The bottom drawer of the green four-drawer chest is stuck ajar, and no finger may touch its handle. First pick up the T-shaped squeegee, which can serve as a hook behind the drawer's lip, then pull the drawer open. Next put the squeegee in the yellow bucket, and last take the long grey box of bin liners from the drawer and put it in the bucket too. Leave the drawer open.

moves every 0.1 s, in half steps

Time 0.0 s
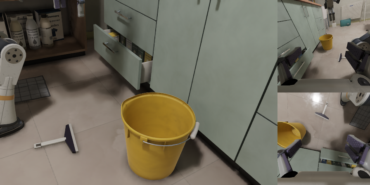C534 R444564467500600500428500570120e449439466 L379569556574513435433521428120e335494593

R500500500500500500494
R493512494501502498500 L497494503503502503500
R485532488501506498482 L494484507508504508500
R473560478503512497500 L489472511513506514500
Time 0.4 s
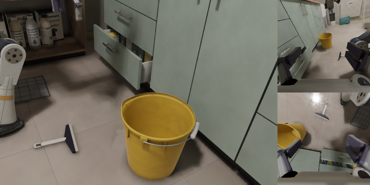C534 R442567465501600500430500571120e451442465 L378568557573517434432521430120e335491594

R463582469506516493469 L485462517518506519500
R453592460507518491500 L480454519521508522500
R449594459507520491478 L480450521523510523500
R449596459507520491500 L478450521524512525500
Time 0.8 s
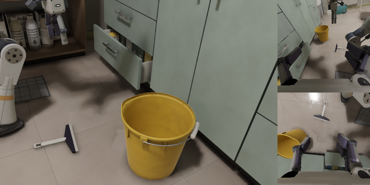C534 R434584459506600503439501579078e464469457 L374560561566536434426520436120e336472593

R451598460507520489486 L477450523524512525500
R451596458507520489500 L478450521522512525500e529404454
R450596457508520492487 L480454521521510522500e531414448
R451594460508520494500 L485462517518508519500
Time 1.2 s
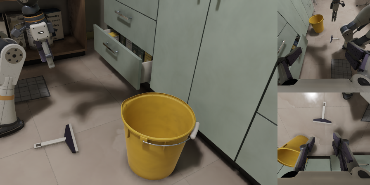C534 R424604450514599506451502587054e464500447 L370550565554557438419517444120e341451584

R452592462508520494494 L488472513513506514500
R459576468506516493500 L493484509508504508500
R470556475505512495500 L497494503
R483532487
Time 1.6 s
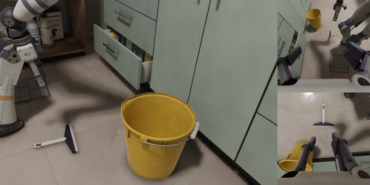C534 R416621443520598508462500592048e456521443 L368546567548565441416515448120e343445579

hold
hold
R500500500
R498500499
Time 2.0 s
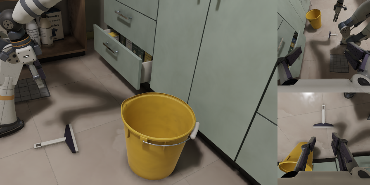C534 R415622443519598508462500592048e455522443 L368546567548564441416515448120e343445579

hold
R498506499 L500506500e490504506
R501516498e501516511 L500516500e482512512
R499526498e502528517 L500528500e477524515
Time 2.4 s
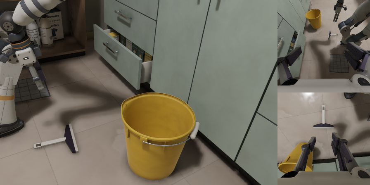C534 R415624443519598508462500592048e455524444 L368548567548564441416515448120e341446580

R500534500e503538519 L501536498e477532515
R498544499498500501500e501548519 L499544498e479542517
R500552500e499554520 L500552500e480548519
R500554500e497556518 L499556502498500501500e482552520
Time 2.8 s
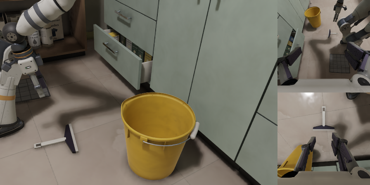C534 R414634443519598507462500592048e455533447 L368558567548564440416514448120e337454584

R500552500e498554514 L499552502e487550517
R500548500e501552513 L500548500e497546512
R500542500e503550511 L501542498e507540504
R500542500e504552509 L500544500e523542500
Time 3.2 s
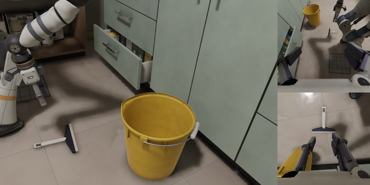C534 R414642442518598507462501592048e455543450 L368566567548564440416513448120e336464586

R500544500e504554509 L500546500e538544496
R500546500e504554509 L500548500e552550491
R500546500e504556509 L500546500e555550490
R500546500e504556509 L500546500e557554489
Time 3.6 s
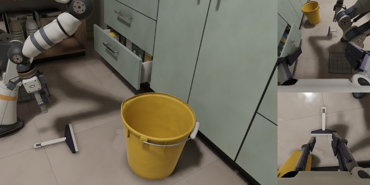C534 R414652442519598507462500592048e456554452 L368577567548564440416514448120e345473585

R500544500e506556510 L500544500e553554490
R500546500e506556510 L502546501e553558490
R500544500e506556510 L502544501e550558491
R500544500e506556508 L500544500e548558490
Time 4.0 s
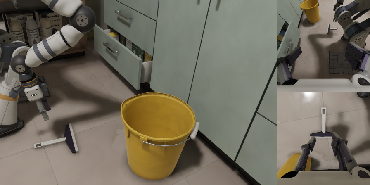C534 R414662442518598507462500592048e457566454 L368586567548564440416513448120e356485583

R500542500e506556508 L500542500e544558491
R502544501e506556510 L502544501e541560493
R501544502e506556510 L502544499e537558494
R501546502e504558509 L500544500e534560497
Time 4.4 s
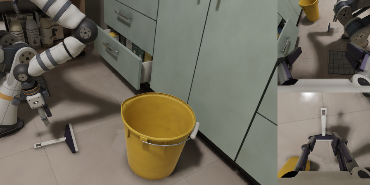C534 R415670443518598507462500592048e458577456 L368595567548564440416514448120e364497582

R501546502e504556509 L500542500501500498500e530556498
R502546501e501556511 L500544500e525554501
R502542501501500498500e501552511 L500542500e518548503
R501536502e501548511 L500536500e509538505
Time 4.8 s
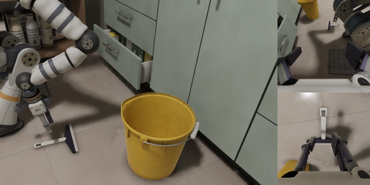C534 R415679443519598507462501592048e459588458 L368603567548564440416514448120e369507582

R499528502e501540511 L500528500e503528503
R500518500e499526510 L500518500
R501510498e498512508
Re496504505
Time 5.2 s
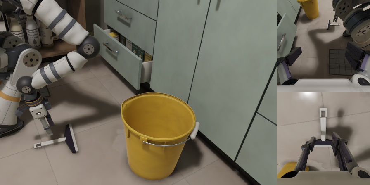C534 R415683443519598507462501592048e459594460 L368606567548564440416514448120e370512582

hold
L500502500
hold
hold
R502520501502502501497
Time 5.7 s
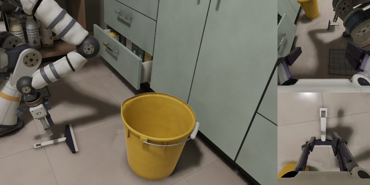C534 R415683443519598507462501592048e459594460 L368606567548564440416514448120e370512582

R502538501502502501496
R504552501
R504550501
R506548502
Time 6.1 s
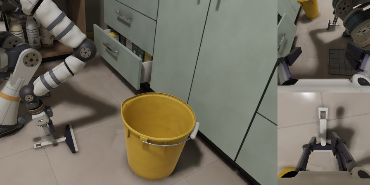C534 R416693443519598508463500593044e456597460 L368606567548564440416514448120e370512583

R504540501
R504532501
R504526501500500500460
R504516501500500500460
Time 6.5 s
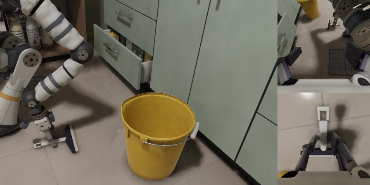C534 R417699443520598508463500593044e453600461 L368607567548564440416514448120e370512583

R500508500500500500460
R500502500
R500500500500500500463
hold
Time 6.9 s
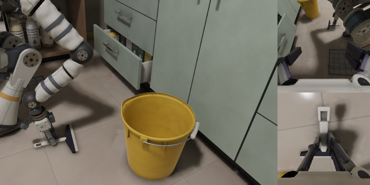C534 R417700443519598508463500593021e452600461 L368607567548564440416514448120e370512583

R500500500
hold
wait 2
R500474500502500501500
R504448501504500501500
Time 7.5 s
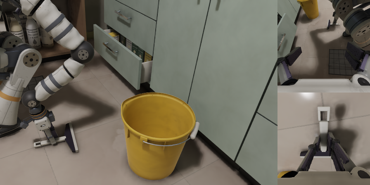C534 R417697443519598509463499593021e453599461 L368607567548564440416514448120e370512583

R516420502514502502500
R530404504524502502500
R540404507534504503500
R545412508539506502500
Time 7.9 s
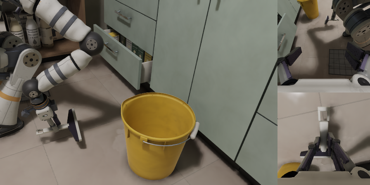C534 R423678444517595525465482592021e463588455 L368607567548564440416514448120e370512583

R547418509543506503500 L500500500502500501500
R549418511543506503500
R550418514542506505500
R551414518542506505500
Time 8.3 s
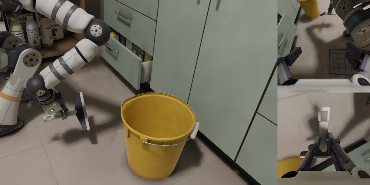C534 R432662447515586550469456585021e470574446 L368607567548565441416514448120e370511582

R554410531544504506500
R556410544542502507500
R556412559537498508500
R553418573531496507500
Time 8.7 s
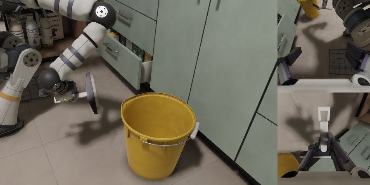C534 R443644456510571570473434571021e475560448 L368607567548565441416514448120e370511582

R549426586525494507500
R546434596519490507500
R543442601512488508500
R538446604509488507500
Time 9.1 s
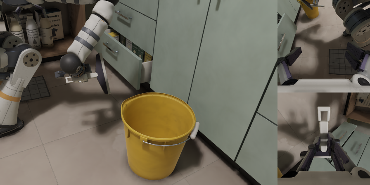C534 R452631475501564577473426562021e477546465 L368607567548565441416514448120e370511582

R537448606509488507500
R537448606508488508500
R538448604508488508500
R538448604507488506500e456436577
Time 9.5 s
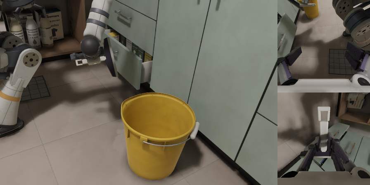C534 R460621496490560579472422556021e471530482 L368607567548565441416514448120e370511582

R538448604509488507500e445462593
R538448604509488507500e439476595
R540452602508488508500e440488583
R545454601507488506500e451488557
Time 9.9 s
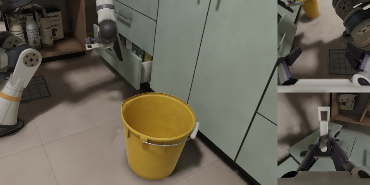C534 R467611517480556580472418550021e460523501 L368607567548565441416514448120e370511582

R556466598507490506500e470494533
R570476592505494504500
R582490579
R586500565504500499500
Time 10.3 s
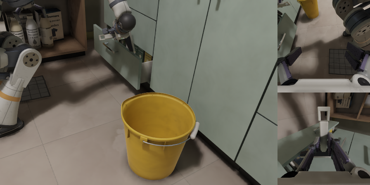C534 R481607534474554580472416547021e456524505 L368607567548565441416514448120e370511582

R574506547
R556506532
R529504514501504498500
hold
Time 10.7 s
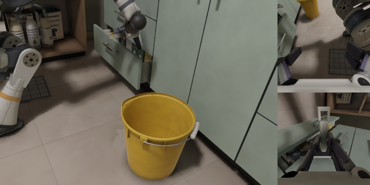C534 R491608540474553581472416546021e459529504 L368607567548565441416514448120e370511582

R502502499
hold
hold
R504520501
R506540502
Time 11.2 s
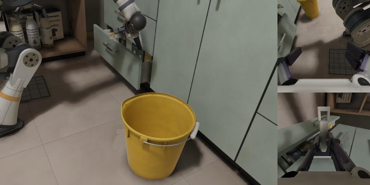C534 R491609540475553581472416546021e460530503 L368607567548565441416515448120e370511582

R508558502
R508564502
R506566502
R504558501
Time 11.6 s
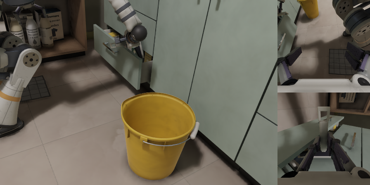C534 R492620541474553581472416546021e463541502 L368607567548565441416514448120e370511582

R497542497
R488528491
R479512486
R473504484500498500500
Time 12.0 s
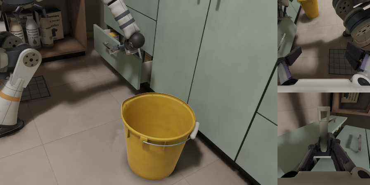C534 R491628539475553581472416546021e463545502 L368607567548565441416514448120e370511582

R461500475500494500500
R447500465498490501500
R434500455498488501500
R421502447499486502500
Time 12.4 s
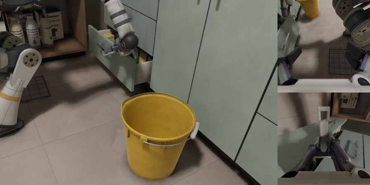C534 R481628533472553580469416545021e462542503 L368607567548565441416514448120e370511582

R414502441499486502500
R411502438499484504500
R411500438499484504500
R411500440499484502500
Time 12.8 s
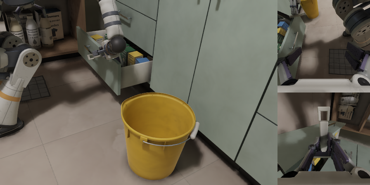C534 R464628521465553577465416542021e461540504 L368607567548565441416514448120e370511582

R411500440499484502500
R411502440499484502500
R409502438499484502500
R411502438498484501500
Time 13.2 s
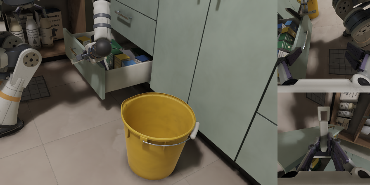C534 R446628509458553574461416538021e461542505 L368607567548565441416514448120e370511582

R413500441498484501500e496528505
R414500441499486502500e500536500
R420500445499486502500e501538498
R430502452498488501500
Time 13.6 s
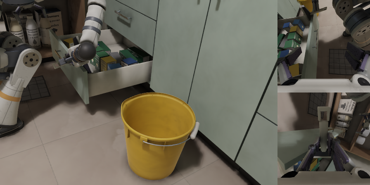C534 R429628497451553569458416535021e461549504 L368607567548565441416514448120e370511582

R449500465498490501500
R465500476499494502500
R483500487
R495502496500498500500
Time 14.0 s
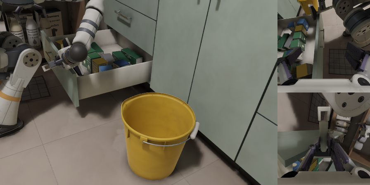C534 R421628492448553567457416533021e461553504 L368607567548565441416514448120e370511582

R500500500
hold
hold
R512482508
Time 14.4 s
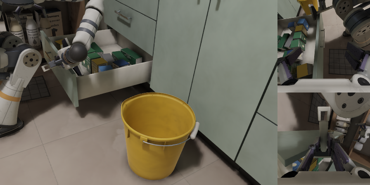C534 R421628492447554566457416533021e461553504 L368607567548565441416514448120e370511582

R525462513
R539434515
R548420507
R560420492495496496500
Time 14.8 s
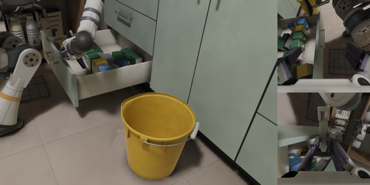C534 R428616494448554566456417534021e459540506 L368607567548565441416514448120e370511582

R572434472490490491500
R577462455483484487500
R576486442478482483500
R575502438472480480500
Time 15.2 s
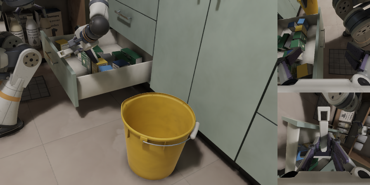C534 R442607486447565554446425538021e457529506 L368607567548565441416514448120e370512582

R576504436473480478500
R578506436473480478500
R576504436472480480500
R576504434470480479500
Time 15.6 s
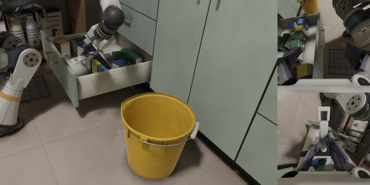C534 R456608475450579536433439542021e457530506 L368607567548565441416514448120e370511582

R576504434471480478500
R578504434471480478500
R576504434471478478500
R576504434472478480500
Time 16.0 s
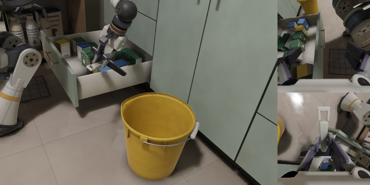C534 R473608460460591510418460542021e458533506 L368607567548565441416514448120e370511582

R576504434472480480500
R578504434471480478500
R578502434471480478500
R578502434471478478500
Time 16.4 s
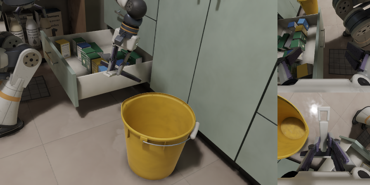C534 R488609447473596487409479536021e461537504 L368607567548565441416515448120e370511582

R581502433471478478500
R580502435471478478500
R578502434471478478500
R578502434471478478500
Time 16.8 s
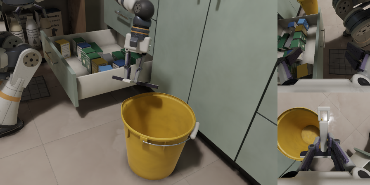C534 R504609434490594466403498524021e463544501 L368607567548565441416514448120e370511582

R578502434473478478500
R575500438473480478500
R570500442474482480500
R556500455479484484500
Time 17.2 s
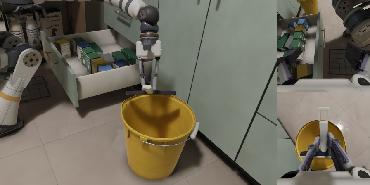C534 R518609422508586450402515510021e466551497 L368607567548565441416515448120e370511582

R540500467487488488500
R521500483
R508500492497498497500
R501500498
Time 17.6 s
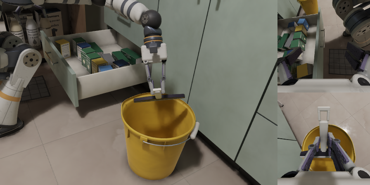C534 R524609417515582445402520504021e467553495 L368607567548565441416514448120e370511582

hold
hold
R501526502
R503554503498500499500
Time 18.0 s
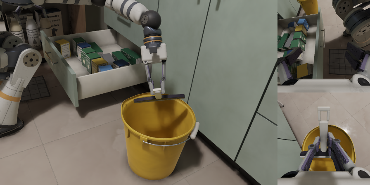C534 R524610417515582445402520504021e467554495 L368607567548565441416515448120e370511582

R504586501
R502602501500498500500
R500616500
R499618502
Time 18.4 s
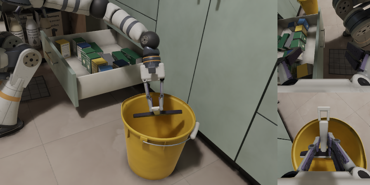C534 R524630417515581444402520504021e466566492 L368607567548565441416514448120e370511582

R499622502
R500620500
R500622500
R499618502
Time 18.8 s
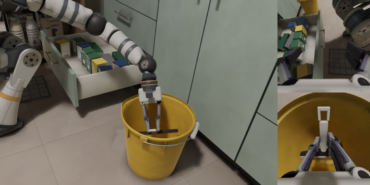C534 R524654417514581444402520504021e463581483 L368607567548565441416515448120e370511582

R499606502
R502588501502500499529
R502566501
R502546501
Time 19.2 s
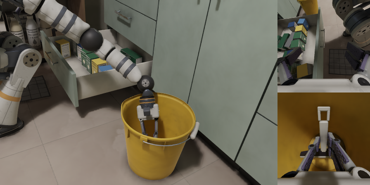C534 R524672418514581444402520504021e461591468 L368607567548565441416514448120e370511582

R500524500
R500510500500498500500
hold
hold
